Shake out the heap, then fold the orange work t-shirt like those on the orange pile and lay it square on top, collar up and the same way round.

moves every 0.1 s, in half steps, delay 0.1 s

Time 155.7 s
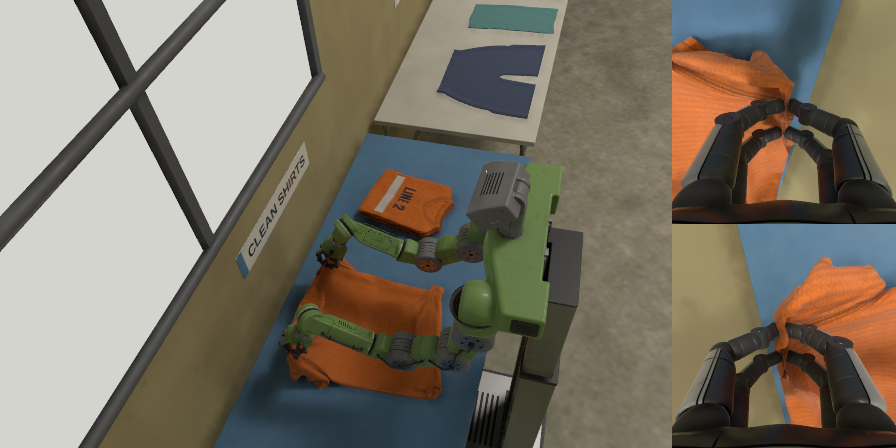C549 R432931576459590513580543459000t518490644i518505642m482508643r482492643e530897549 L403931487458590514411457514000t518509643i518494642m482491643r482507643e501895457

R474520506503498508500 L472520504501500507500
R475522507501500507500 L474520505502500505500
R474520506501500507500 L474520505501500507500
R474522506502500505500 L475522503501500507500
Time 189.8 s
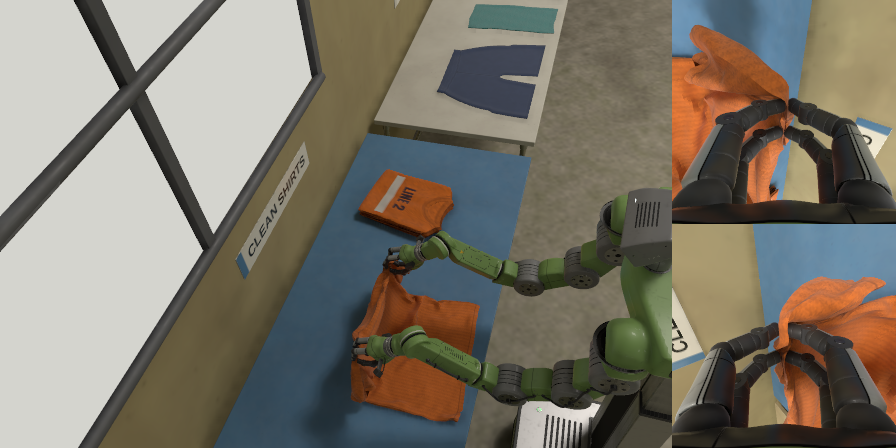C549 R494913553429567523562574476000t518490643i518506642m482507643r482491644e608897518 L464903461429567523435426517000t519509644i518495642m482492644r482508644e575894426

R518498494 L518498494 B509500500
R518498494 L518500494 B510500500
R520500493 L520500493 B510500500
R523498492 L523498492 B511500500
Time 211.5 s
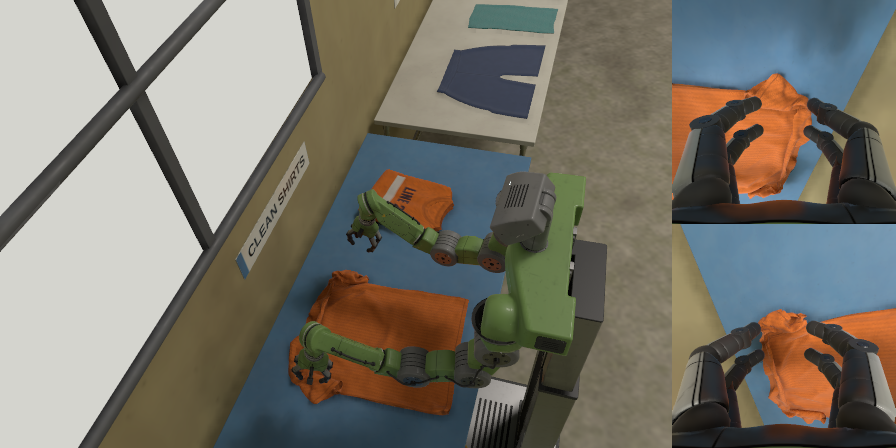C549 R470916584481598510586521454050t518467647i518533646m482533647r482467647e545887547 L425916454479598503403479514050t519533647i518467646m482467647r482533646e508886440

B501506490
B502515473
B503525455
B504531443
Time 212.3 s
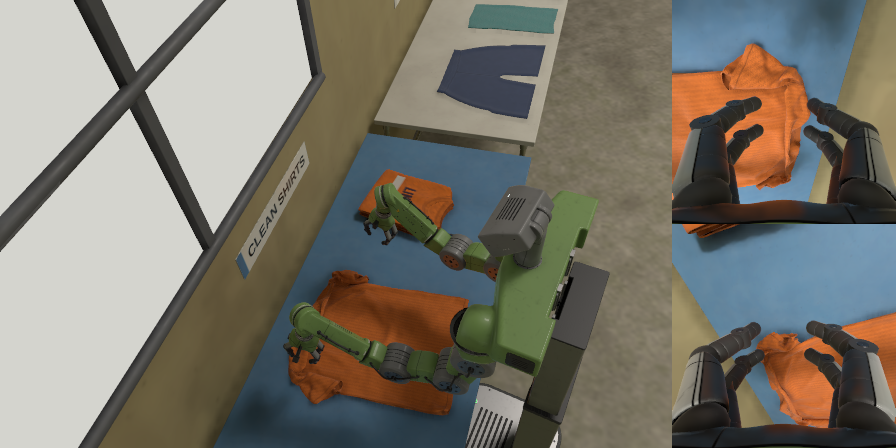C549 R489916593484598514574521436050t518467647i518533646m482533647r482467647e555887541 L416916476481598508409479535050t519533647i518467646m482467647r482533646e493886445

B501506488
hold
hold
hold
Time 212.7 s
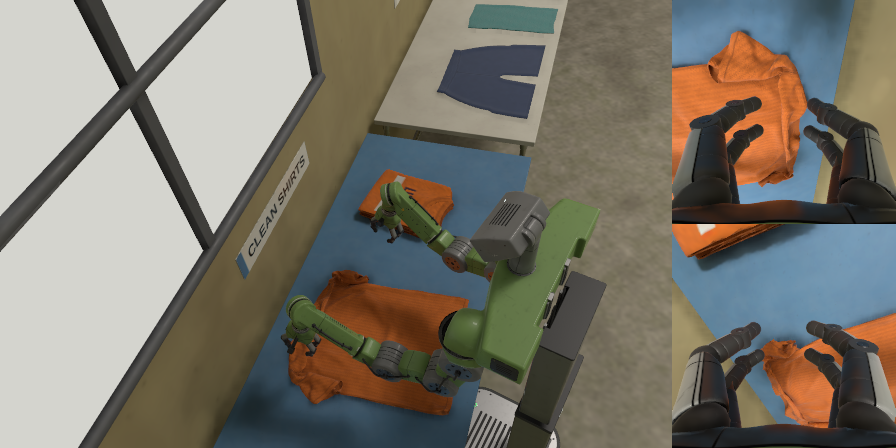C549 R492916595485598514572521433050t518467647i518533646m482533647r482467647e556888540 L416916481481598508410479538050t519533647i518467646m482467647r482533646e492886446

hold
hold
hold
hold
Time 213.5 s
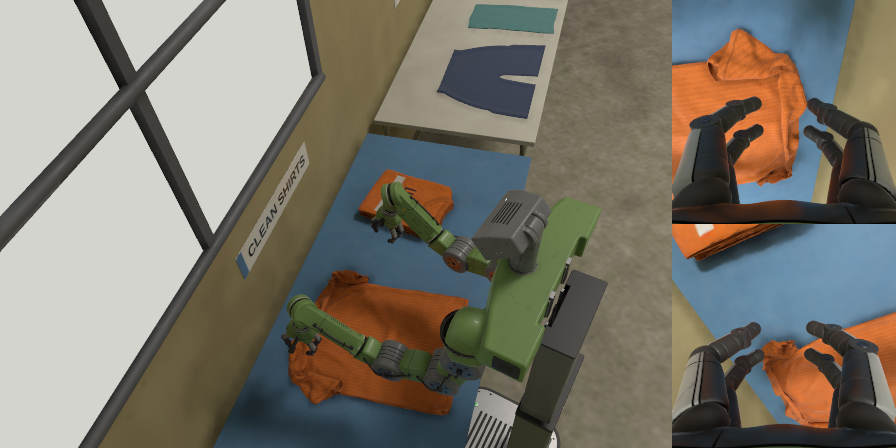C549 R494918590486598514568520430051t518467647i518533646m482533647r482467647e559891535 L416918483480598510408478531051t519533647i518467646m482467647r482533646e492888447

R535524415494526500500t500498500i500503500m500503500r500497500 L500520532516466502500t500502500i500497500m500497500r500503500
R534526417494526498500t500494500i500506500m500506500r500494500 L500522532516466502500t500506500i500494500m500494500r500507500
R535526419494526498500t500498500i500503500m500503500r500497500e539516453 L499524534516466502500t500502500i500497500m500497500r500503500
R535526419494526498500t500492500i500508500m500508500r500492500e545508454 L498522536516466502500t500508500i500492500m500492500r500508500
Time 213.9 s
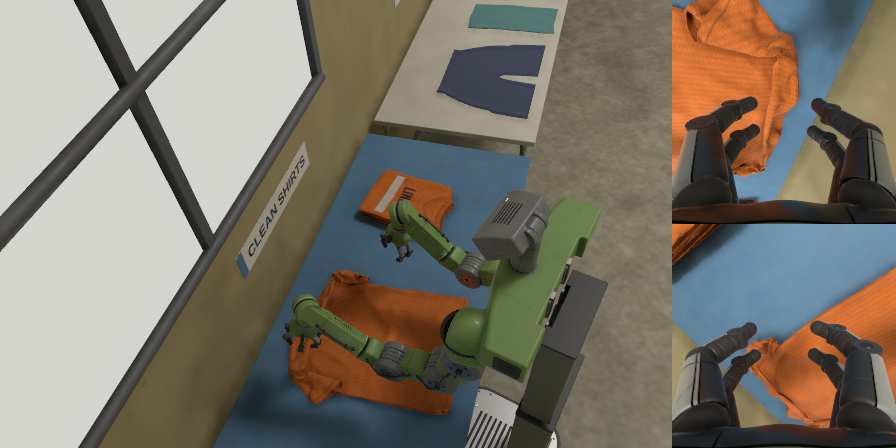C549 R502923572488598514554518418062t518461647i518539646m482539647r482461647e568897524 L415923490476596516403475504062t519539647i518461646m482461647r482539647e494892448

R536526418493524497500t500498500i500502500m500502500r500498500e546506456 L501522535518466503500t500502500i500498500m500498500r500502500
R536526418493524497500t500494500i500507500m500507500r500493500e547506459 L501522533518466503500t500507500i500493500m500493500r500507500
R536526418494526498500t500498500i500503500m500503500r500497500e548506462 L501522533516466502500t500502500i500497500m500497500r500502500
R536526418494526500500t500492500i500508500m500508500r500492500e550504462 L499520534516466502500t500507500i500492500m500492500r500508500
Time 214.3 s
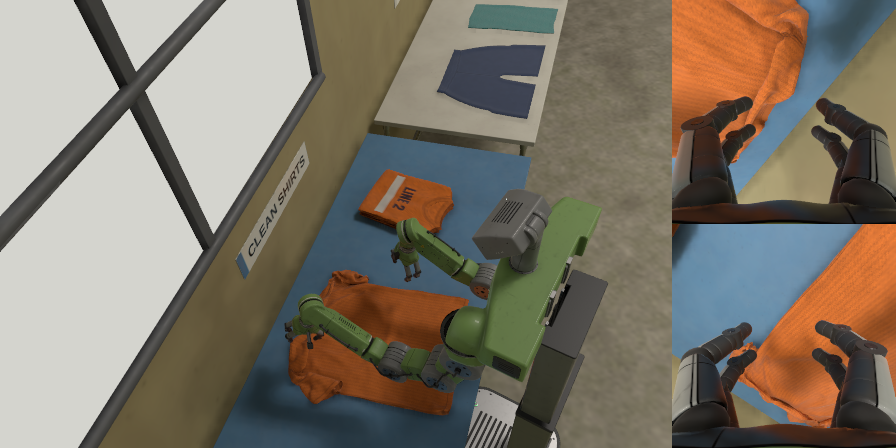C549 R509929555492599512538514408073t518455647i518544646m482544647r482456647e579899514 L414928498470593520406475477073t519545647i518455647m482455647r482545647e497896450

R535526419494526500500t500498500i500502500m500502500r500498500e550502469 L499524534516466502500t500502500i500497500m500497500r500503500
R535524419494524498500t500493500i500507500m500507500r500493500 L499524534516466502500t500507500i500493500m500493500r500507500
R537526420494524498500t500498500i500502500m500503500r500497500 L501522535516466502500t500502500i500498500m500498500r500502500
R535526419492526499500t500493500i500508500m500508500r500492500e546508482 L501522535518466503500t500507500i500493500m500493500r500507500
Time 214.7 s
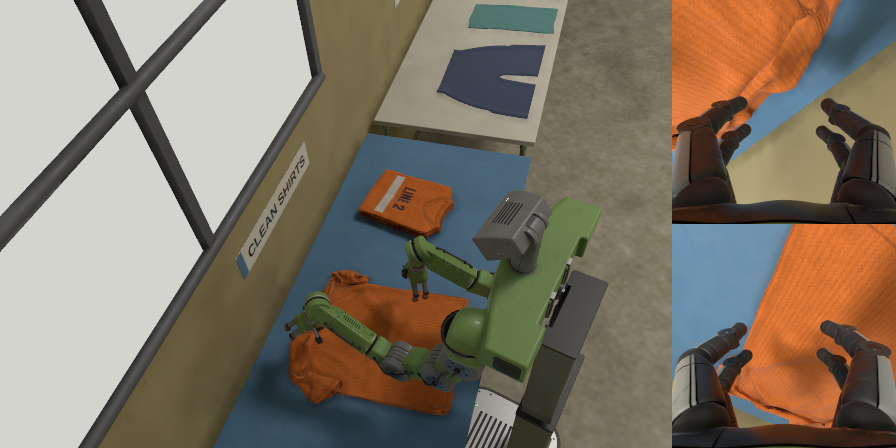C549 R517934537495599510520511403085t518449647i518550647m482550647r482450647e590900508 L413933506463590522416478451085t519551647i518449647m482449647r482550647e499898452

R535526419492526499500t500499500i500502500m500502500r500499500 L499522534517466505500t500501500i500499500m500499500r500502500
R536526418494524498500t500494500i500506500m500506500r500494500 L499522534516466502500t500506500i500494500m500494500r500506500
R536526418494524498500t500499500i500501500m500501500r500499500 L499522534516466502500t500501500i500499500m500499500r500501500
R535526419494524500500t500493500i500506500m500506500r500493500 L500522537516466502500t500506500i500493500m500493500r500506500
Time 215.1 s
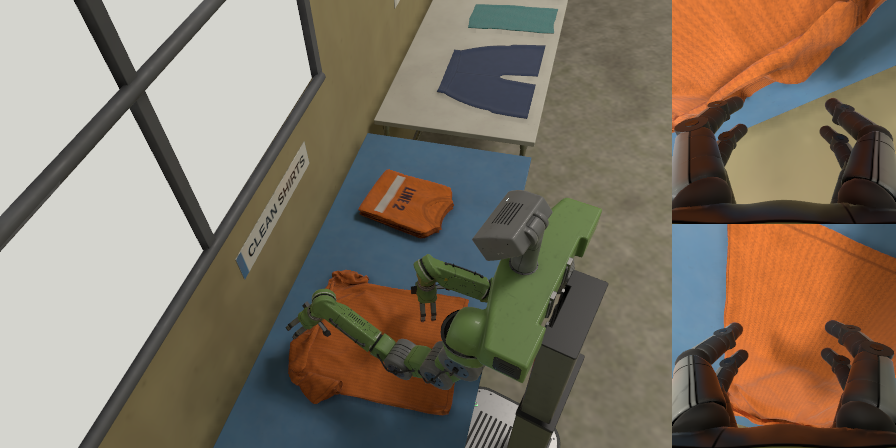C549 R525940520497600507501507400095t518445647i518555647m482555647r482445647e600903506 L412938514456587523432484429094t519555647i518445647m482445647r482555647e501900454

R535526419492526499500t500499500i500502500m500501500r500498500 L501524535516466502500t500501500i500498500m500498500r500501500
R535526419493526497500t500494500i500507500m500507500r500493500 L501522535516466502500t500506500i500493500m500493500r500507500
R535526419494524498500t500499500i500502500m500502500r500499500 L499522534516466502500t500501500i500499500m500499500r500502500
R535526419494524500500t500493500i500507500m500507500r500494500 L499522534518466503500t500507500i500494500m500494500r500507500
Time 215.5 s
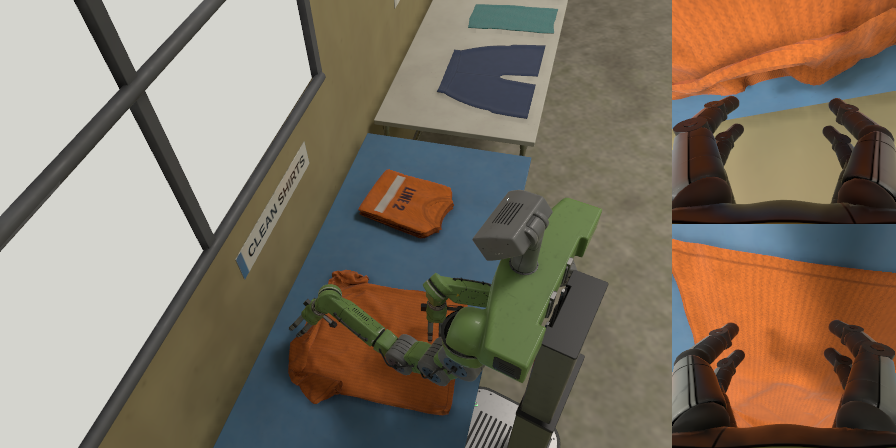C549 R532946503499600503482503402104t518440647i518560647m482560647r482440647e606907507 L412943522449583520452492412104t519560647i518440647m482440647r482560647e502899459

R534524423494524500500t500490500i500510500m500510500r500490500 L500520532516468502500t500510500i500490500m500490500r500510500
R520514452494514498500t500487499i500513499m500513499r500487499 L501512520510480502500t500513500i500487500m500487500r500513500
R508506482496504498500
Rt500496500i500504500
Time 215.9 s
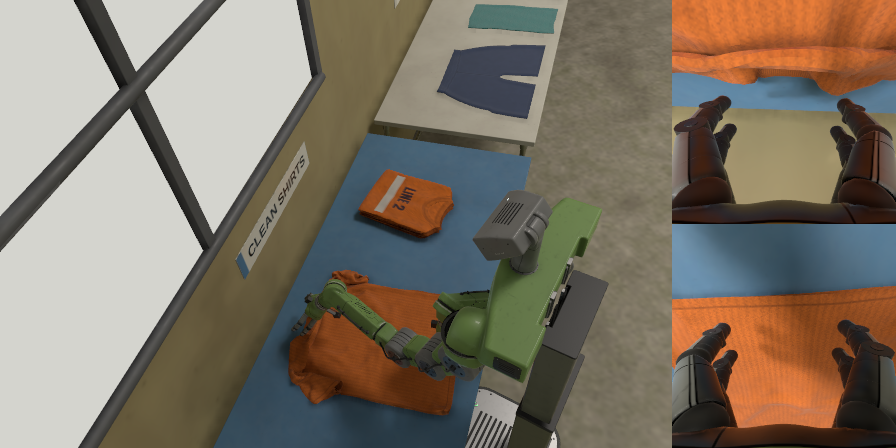C549 R538950490500600501469501405126t518428647i518572646m482572647r482428647e608910510 L411947527444581518469500405126t519572647i518428647m482428647r482572647e502898462

Rr500499500 Lm500499500
hold
hold
R500500500
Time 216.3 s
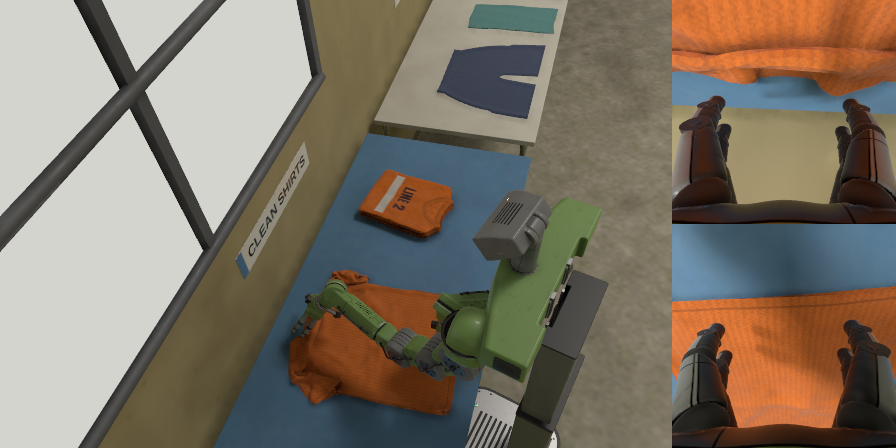C549 R538950490500600500469500405126t518426647i518575647m482575646r482426646e609910510 L411947527444581518469500405126t519574647i518426647m482426647r482574647e502898462

R498500499 L500500500
hold
L501498498
hold
hold
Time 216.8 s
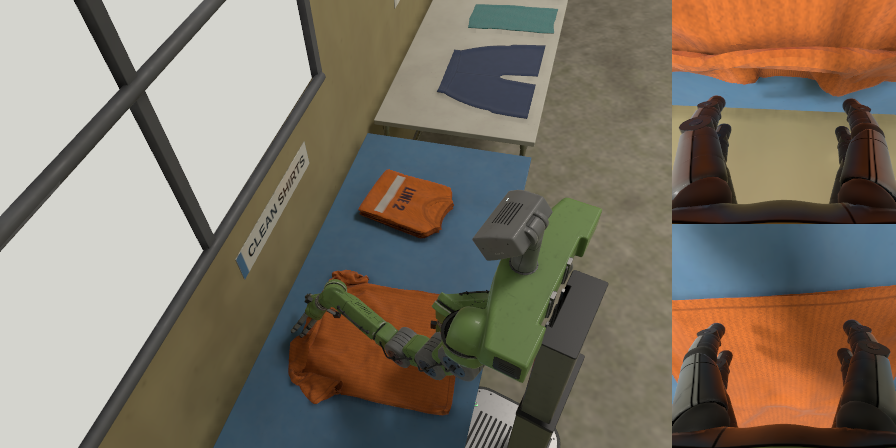C549 R537950490500600500470500405126t518426647i518574647m482575646r482426646e608910510 L411947527444581518469500405126t519574647i518426647m482426647r482574647e502898462

R503514499 L498512499
R503528499 L493526501
R500532500 L490532502
R500530500 L490528504
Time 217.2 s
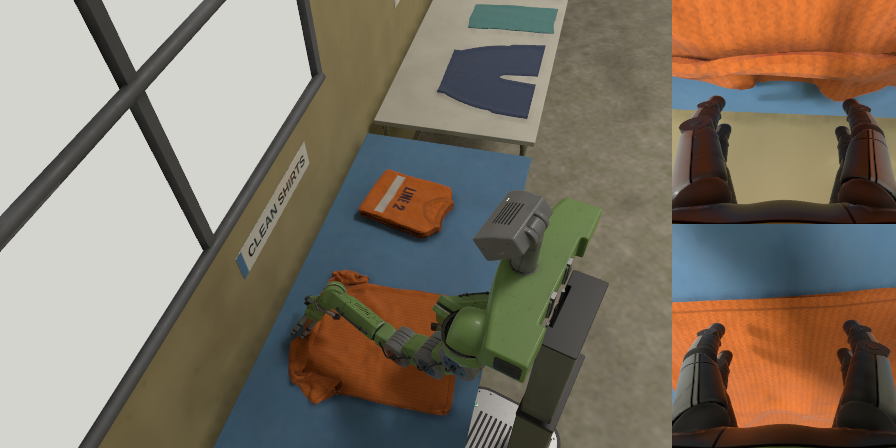C549 R537955490500600500470500405126t518426647i518574647m482575646r482426646e609911510 L409952528444581518469500405126t519574647i518426647m482426647r482574647e500896463

R501530498 L490530502
R501530498 L490528502
R503524499 L496522500
R503516499 L498514499
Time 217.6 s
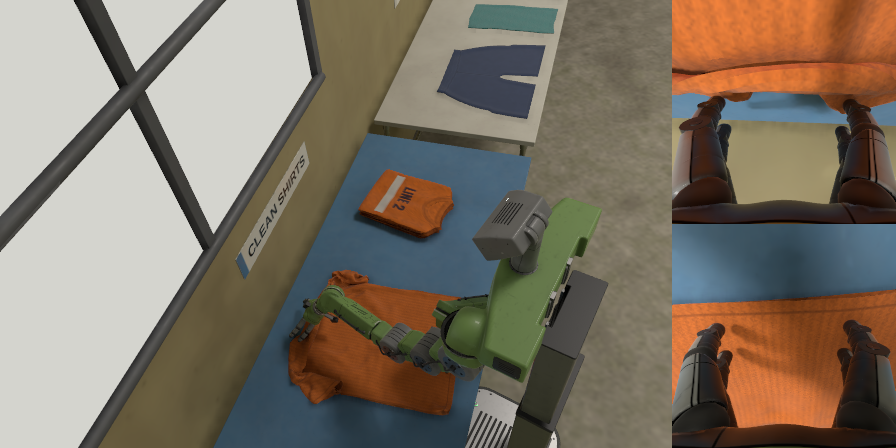C549 R537961490500600500470500405126t518426647i518574647m482575646r482426646e610913510 L407958528444581518469500405126t519574647i518426647m482426647r482574647e498894465

R503512499 L500512500
R501512498 L500512500
R501514498 L498512499
R501512498 L498510499
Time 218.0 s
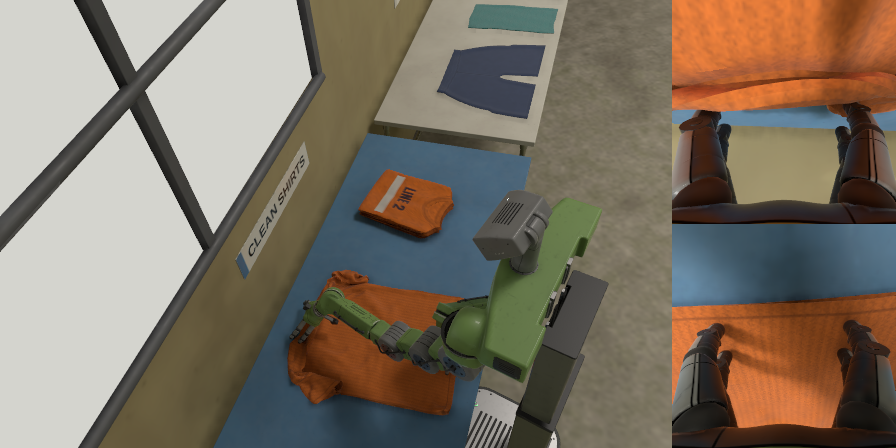C549 R537964490500600500470500405126t518426647i518574647m482575646r482426646e610913510 L407961528444581518469500405126t519574647i518426647m482426647r482574647e497893466

hold
R502502501
L503500499
hold
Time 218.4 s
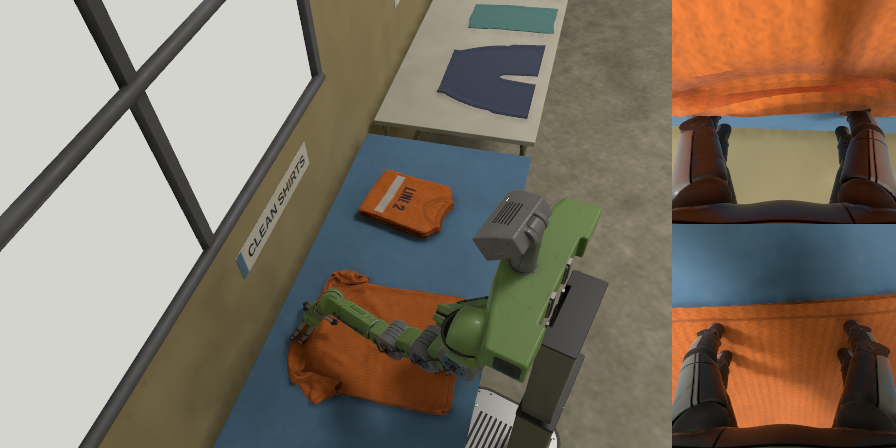C549 R537965490500600500470500405126t518426647i518575647m482575646r482426646e611913510 L407962529444581518469500405126t519574647i518426647m482426647r482574647e496892466

Ri500499500 Lt500500499
R503500499 Li500500499
R510500496t501501499
R518500492
R523500492
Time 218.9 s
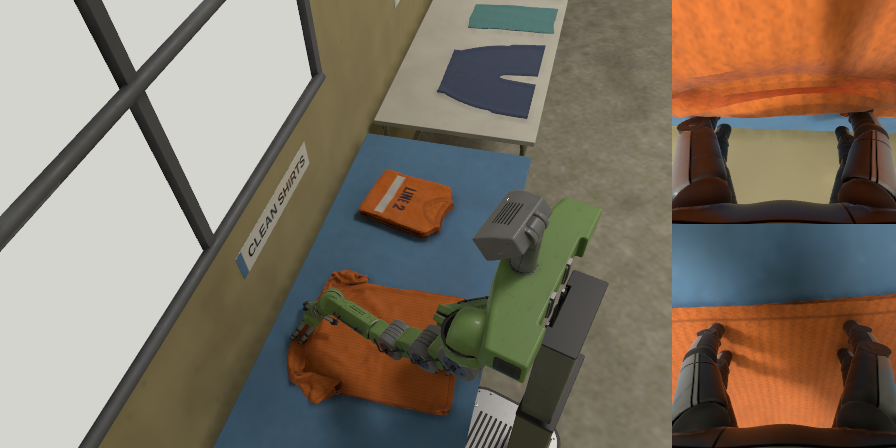C549 R538965490500600500470500405126t519426646i518574646m482575646r482426646e612913511 L406962529444581518469500405126t518574646i518426646m482426647r482574647e496892466

R525500491
R525500491
R523500492t499499501 Lt500500501i500500501
R523500492
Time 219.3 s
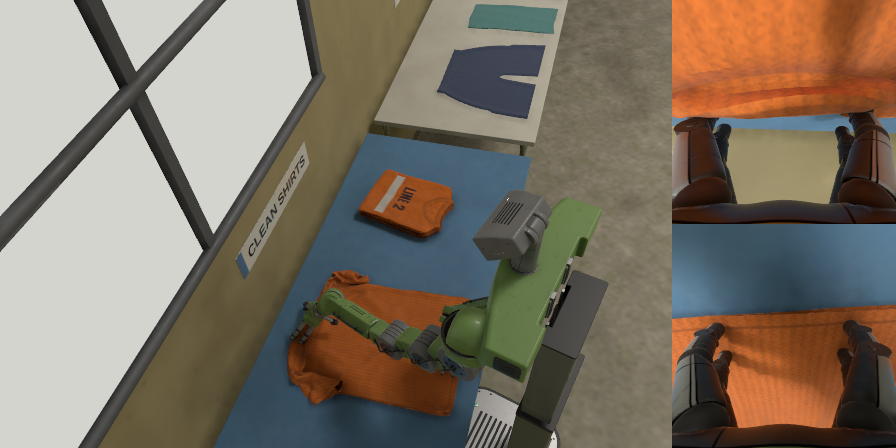C549 R543965488500600500470500405126t519427646i518574646m482575646r482426646e616912513 L407962529444581518469500405126t518574646i518426646m482426647r482574647e496892466

R523502492
R525502491 Lt500499500
R525500491r500501501 Li500501500
R525500493t501501500
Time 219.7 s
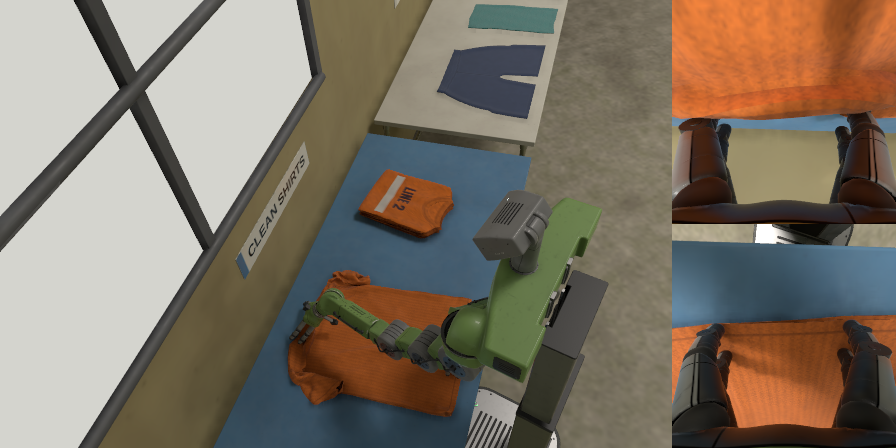C549 R548965487500600500470500405126t518425647i518574646m482575646r482426646e619911516 L407962529444581518469500405126t518574647i518425647m482426647r482574647e496892466

R520500493
R513502495
Rt500501500i500499501r500501500
R503500499
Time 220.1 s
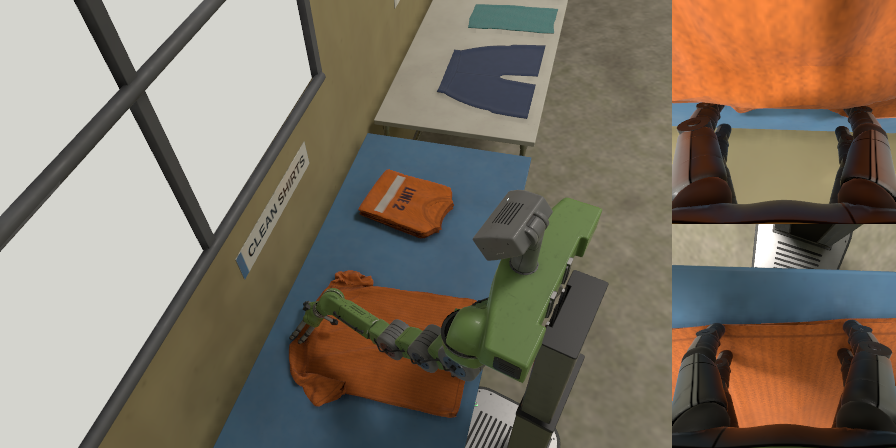C549 R551965486500600500470500405126t519426646i518574647m482575646r482426647e620911518 L407962529444581518469500405126t518574646i518426647m482426647r482574647e496892466

hold
hold
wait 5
R501482498i500499500 L501480498
R501462498 L501460498
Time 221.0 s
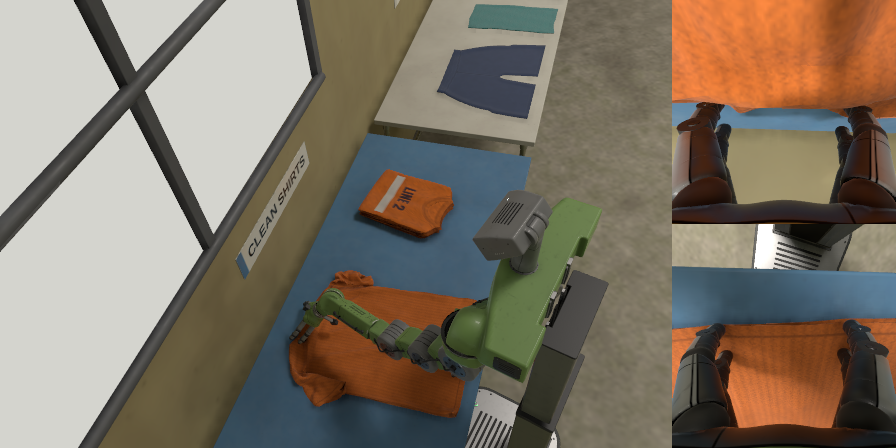C549 R551964486500600500470500405126t518426647i518574647m482575646r482426647e620911518 L407961529444581518469500405126t518574647i518426647m482426647r482574647e497892466

R499454497r500499500 L501450498
R499456497t500503500i500498500m500496501r500502500 L504452495t500497500i500503500m500503500r500497500
R494464493t500504502i500495502m500493503r500505502 L512450481497504492500t500496501i500506502m500506502r500494502
R489474489501500503500t500512503i500483504m500481505r500518504 L523452464492508484500t500488504i500518505m500518505r500482505
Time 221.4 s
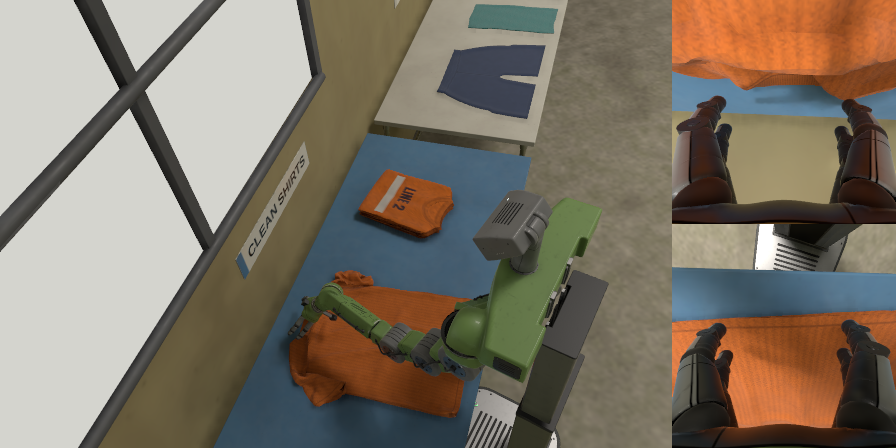C549 R551954485500600500469500405126t518429647i518571647m482572647r482428647e618910517 L408951527446582518468500405126t518571647i518429647m482429647r482571647e498895463

R486478486t500503499i500497499m500496499r500503499 L529454456489508480500t500497500i500503500m500503499r500498499
R487480484501500503500t500501498m500500498r500500498 L530454454489508480500t500499499i500500498r500501498
R488480486501500503500t500498498i500504497m500504497r500497497 L530454454489508478500t500502498i500496497m500495497r500505497
R488478486501500503500t500502500i500499499m500499499r500501499 L530454454488508478500t500499499i500500498m500500498r500500498
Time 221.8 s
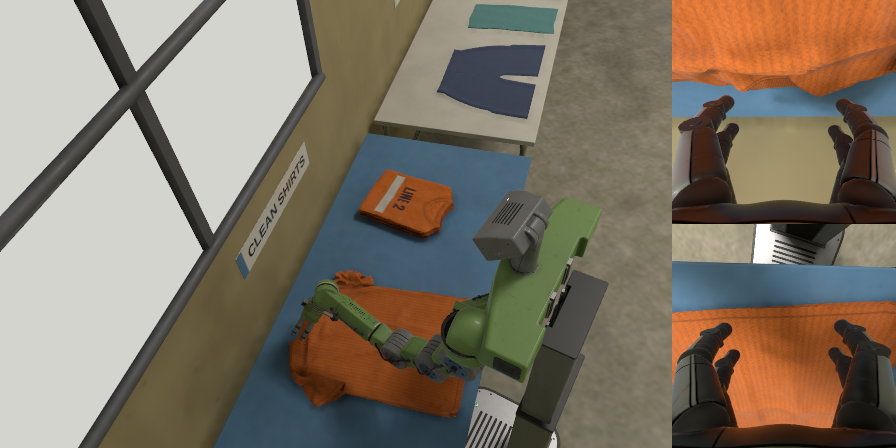C549 R547950482498600500470500405117t518433647i518566647m482566647r482434647e614910516 L414941518459590515462498408117t518567647i518434647m482433647r482567648e498896459

R488478486501500503500t500504500i500496500m500496500r500504500 L529454456488508478500t500496499i500503499m500503499r500497499
R488480486501500503500t500506500i500496500m500496500r500504500 L529454456489508478500t500494500i500504500m500504500r500495500
R488480486501502503500i500496500m500496500r500504500 L530456454489508478500i500505500m500505500r500496500
R488480486501500503500i500496500m500496500r500504500 L528458458489508480500t500497500i500505500m500505500r500496500
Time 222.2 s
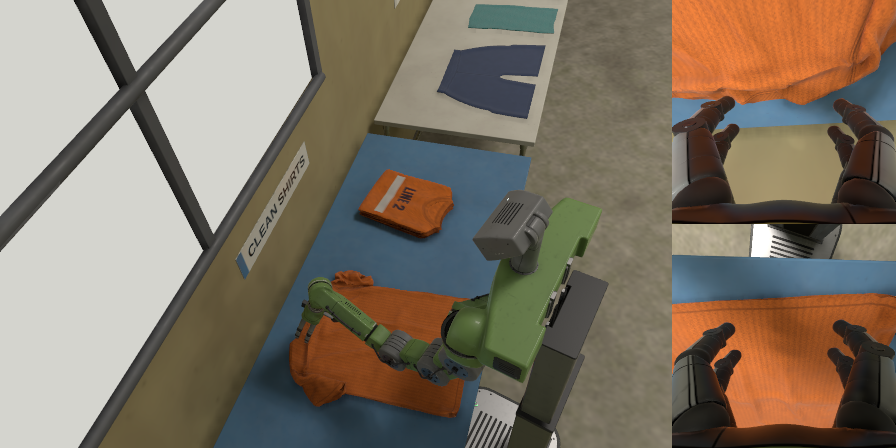C549 R544945480496600501469500405106t518439647i518562647m482561647r482438647e610909514 L421932508474596510456497410107t518561647i518438647m482437647r482563647e496893458

R493486491t500501500i500496500r500503500 L518472473492506488500m500505500r500496500
Rt500502500 L506490490496502494500t500498500r500497500
Rt500504501i500491501m500491501r500509501 Li500502500r500499500
Rt500514501i500477501m500476501r500523501 Lt500493501i500514501m500513501r500487501
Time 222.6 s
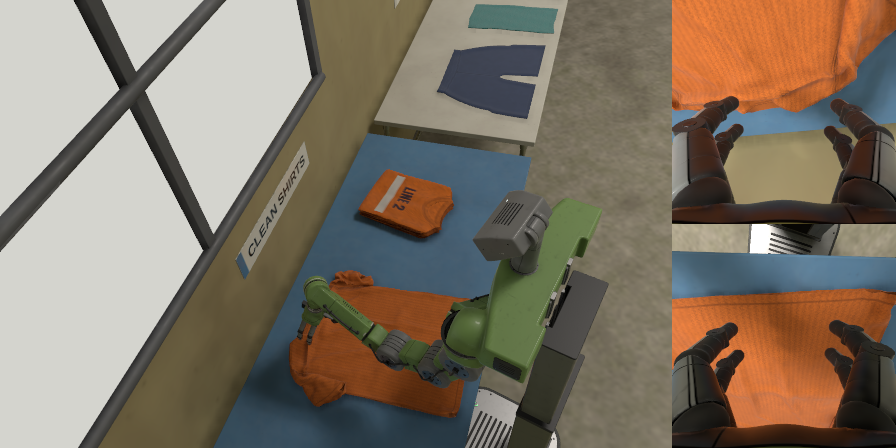C549 R543944479495600502469500405099t518442647i518557647m482557647r482442647e609908514 L423929505480598507453497412101t518559647i518442647m482442647r482559647e495891457

Rt500500499i500499500m500499500r500501500 Lt500499500i500501500m500501500r500499500
Rt500497499i500507499m500507499r500493499 L503498499t500496501i500505501m500506501r500494501
Rt500493499 Lt500503499i500493499m500494499r500505499 B498504500
Ri500507499m500507499 Lt500502499 B491514500
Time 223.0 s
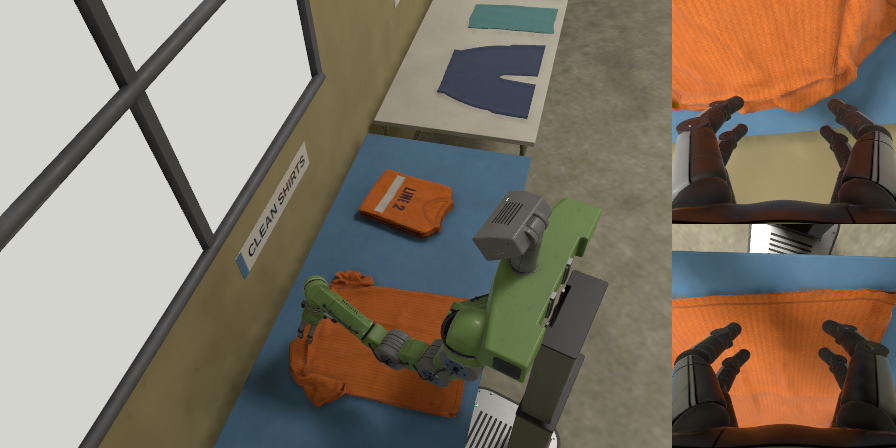C549 R543944478495600501469500405096t518443647i518555647m482555647r482444647e609908513 L423929505480598506453496412092t518556648i518447647m482447647r482554648e495891457

B482527500
R502498490502500501500 B476538501
Li500499500 B474542501
B476539501
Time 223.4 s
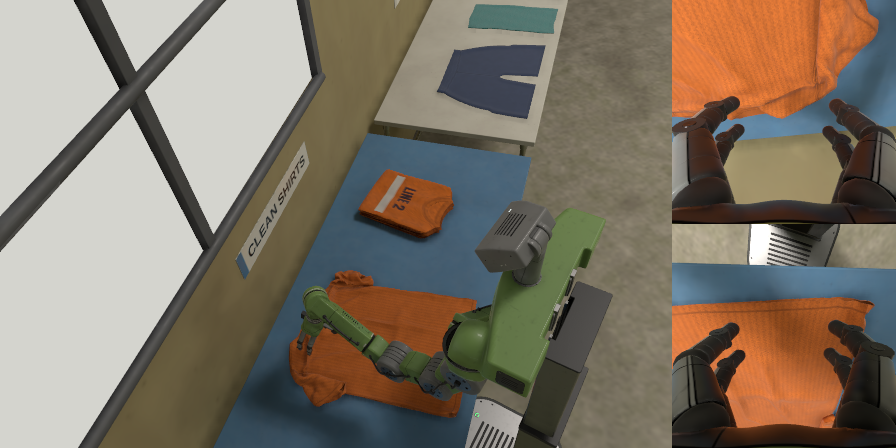C549 R543944461495600501470500405099t518442647i518558647m482558647r482442647e608908497 L423928487480598507454496411100t518558646i518442646m482443646r482557647e495891439

B481529500
B491514500
hold
R503502519
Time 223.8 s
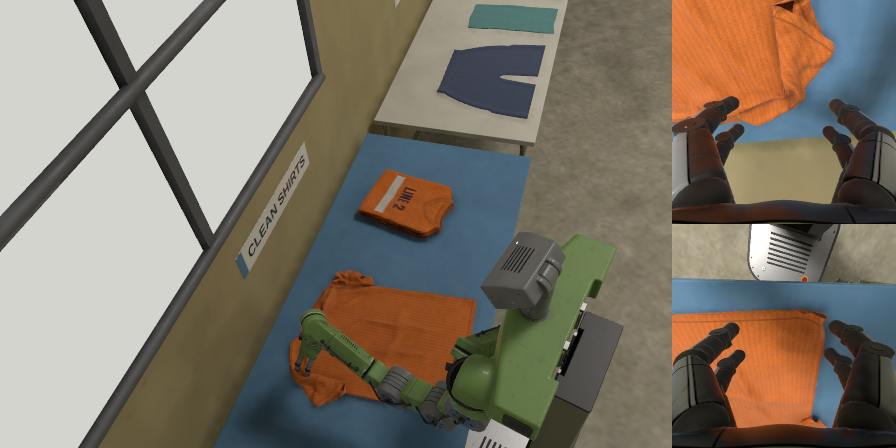C549 R543944450495600502470501405099t518442647i518558647m482558647r482442647e609908487 L423928476480598507454497411100t518558646i518442646m482443646r482558647e494891431

R501502509
hold
hold
hold
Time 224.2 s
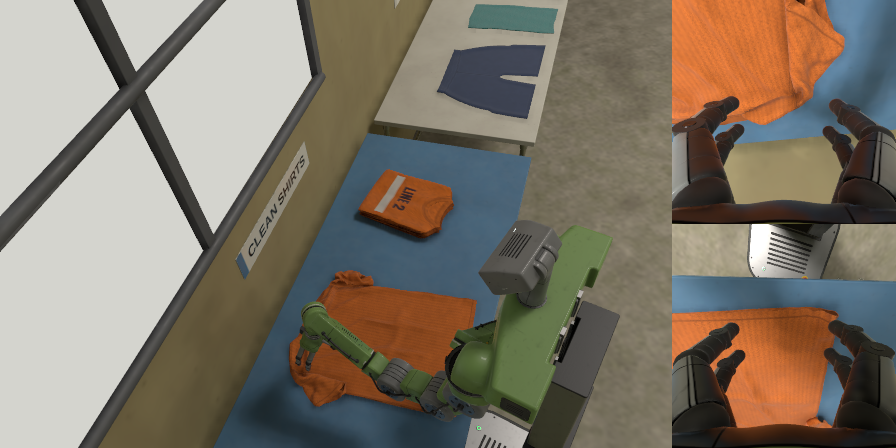C549 R543944453495600501470500405099t518442647i518558647m482558647r482442647e608908488 L423929479480598506454496411100t518558646i518442646m482443646r482558647e495891431

hold
hold
hold
R491506490t500503500i500499500m500499500r500501500 L506510485498496495500t500497500i500502500m500502500r500498500
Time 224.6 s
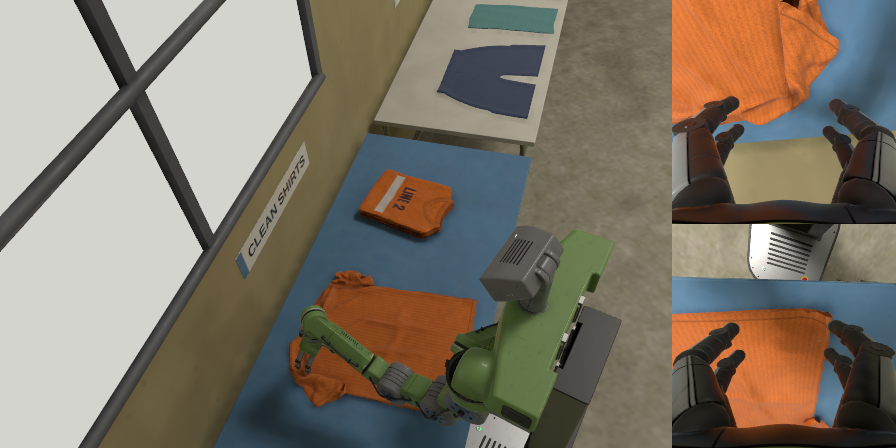C549 R543944452495600502470500405099t518442647i518558647m482558647r482442647e608908487 L422929478480598507454497411100t518558646i518442646m482443646r482558647e494891431

R480510475499500497500t500506500i500493500m500494500r500507500e473502487 L507522462498492490500t500494500i500506500m500506500r500495500
R475512466i500490500m500490500r500510500 L507526451498490490500r500495500
R476512464499500497500t500506500i500489500m500489500r500506500 L507526451498492490500t500494500i500508500m500508500r500493500
R477512467t500508500i500496500m500490500r500504500 L506528453498492488500t500491500r500489500
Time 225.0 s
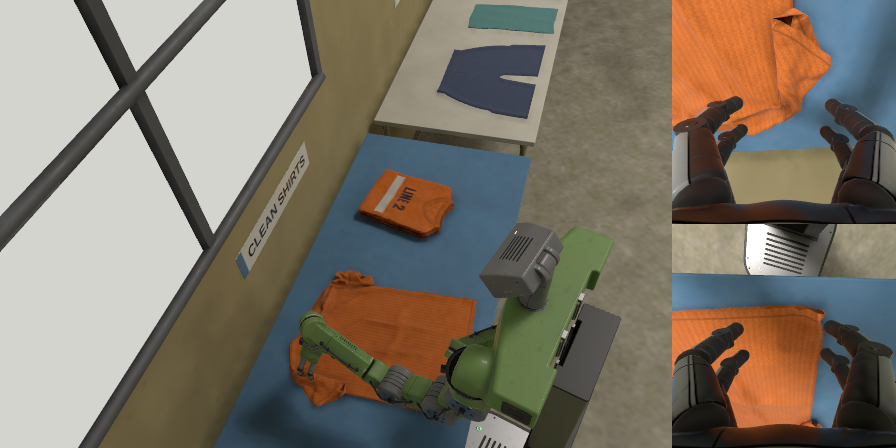C549 R538947446497600501470500405085t518448647i518549647m482549647r482450647e602909484 L424934469487599504459498409088t518552646i518448646m482448646r482552646e495893427

R475512470498500499500t500507500i500494500m500495500r500507500 L507526457498490488500i500508500m500508500r500488500
R475512472499500497500t500506500m500495500r500512500 L509526458496490490500t500493500i500511500m500511500r500489500
R477512471499500497500t500506500i500493500m500493500r500512500 L509526458496492490500t500495500i500513500m500507500r500494500
R478512469498502499500t500507500i500489500m500489500r500511500 L508526456496492488500t500494500i500512500m500510500r500495500
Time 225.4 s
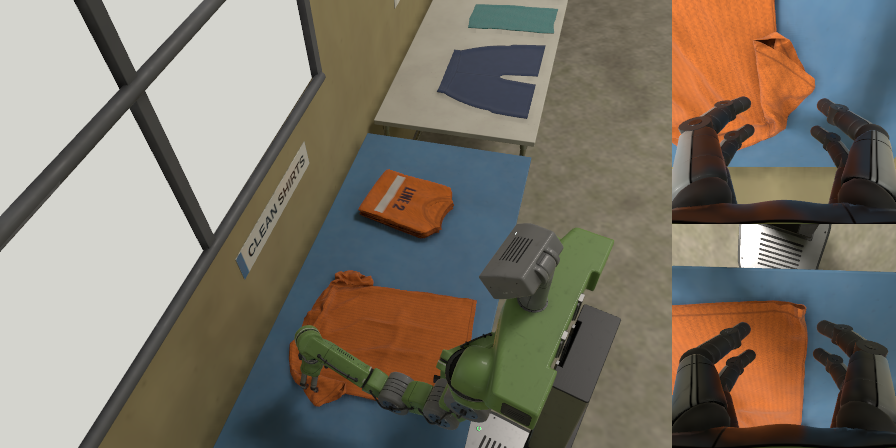C549 R533950440499600501470500405070t518457647i518543647m482542647r482460647e594911479 L425940460495600501465499406067t518543646i518459646m482459646r482540646e495894423

R479510472498502499500t500508500i500490500m500495500r500505500 L506524459498492490500t500494500i500505500m500505500r500495500
R487506484498500499500t500504500i500495500m500495500r500504500 L504514474498494495500i500504500m500505500r500495500
R496502494t500505500i500496500m500497500 Lt500495500m500504500r500495500
Ri500495499m500494499r500506499 Lt500499500i500501500m500501500r500499500
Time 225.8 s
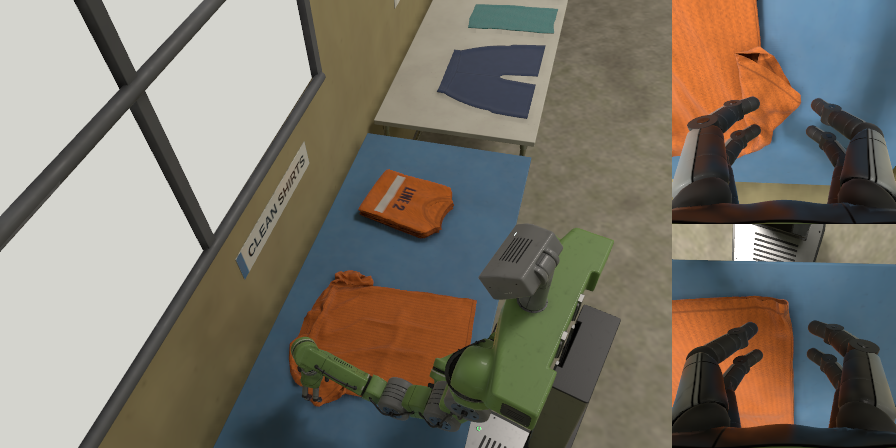C549 R529951436500600500469500405055t518464647i518535647m482535647r482466647e591911477 L426944454500600500469500405055t518537646i518466646m482465646r482535647e494895420

Rt500511498i500483496m500483496r500517496 L504498502500500500500t500492499i500512498m500512498r500488498
Rt500503499i500496499m500496499r500504499 L504498502t500498500i500501500m500502500r500499500
Rt500499500i500504501m500504501r500496501 Lt500493499i500509498m500510498r500490498
Lt500501501i500495501m500496501r500504501
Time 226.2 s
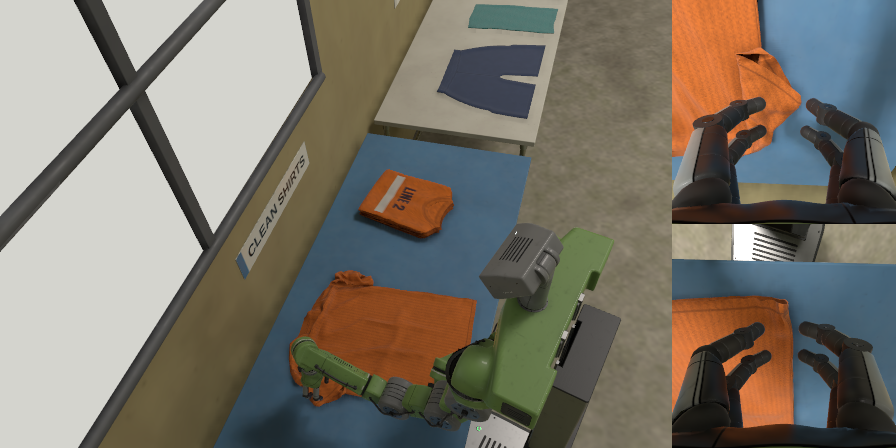C549 R529951436500600500469500405042t518470646i518527645m482528646r482473645e591911477 L426944454500600500469500405044t518532646i518471646m482471646r482529646e494895420

Rr500494501 L502498501
Rm500502500
hold
hold
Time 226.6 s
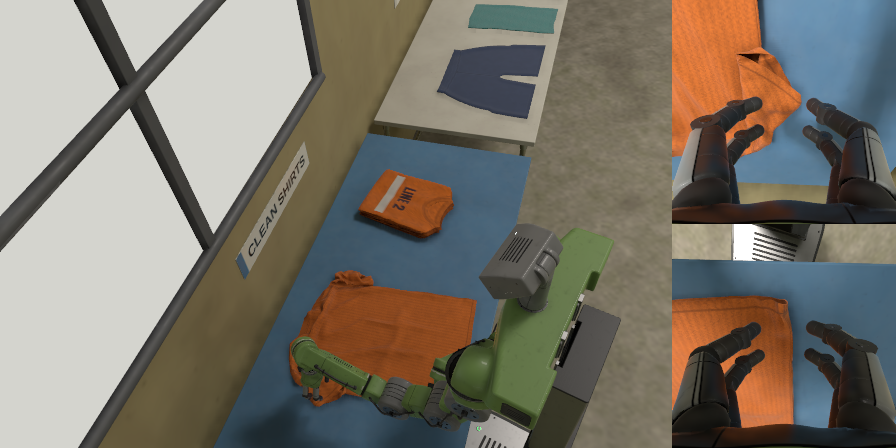C549 R529951436500600500469500405050t518467646i518533647m482533647r482467647e591911477 L426944454500600500469500405049t518532647i518467646m482467646r482532647e494895421

R504510500 L500518500
R504522500 L494540500
R503528499 L492550499
R501528498 L492550499
